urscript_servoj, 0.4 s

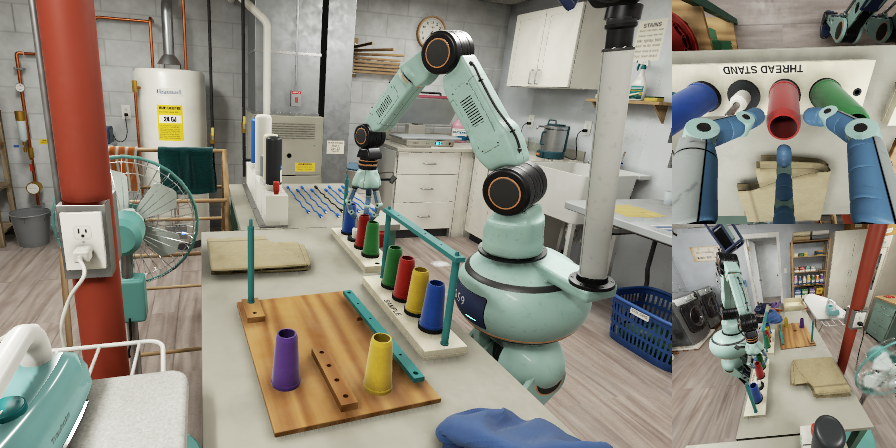R joints 59 24 111 11 41 -127, 220 -392 139, 0 0 -100, 50 87 0, 47, tips 0 -32 146, 28 16 146, -27 16 147. Torso joints 270. Base. Camera 683 919 525, -26 -92 -29, -97 25 5
servoj([1.0307, 0.4132, 1.9419, 0.1841, 0.7228, -2.2115])
rq_move(170)
set_thumb([0.000, -0.032, 0.146])
set_index([0.028, 0.016, 0.146])
set_middle([-0.027, 0.016, 0.147])
set_torso([0.270])
set_base([0.000, 0.000, 0.0000])

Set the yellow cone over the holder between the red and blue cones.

servoj([0.9240, 0.2670, 1.9579, 0.1524, 0.8402, -2.0676])
rq_move(158)
set_thumb([0.000, -0.035, 0.147])
set_index([0.031, 0.018, 0.147])
set_middle([-0.030, 0.018, 0.147])
set_base([0.000, 0.000, -0.0001])
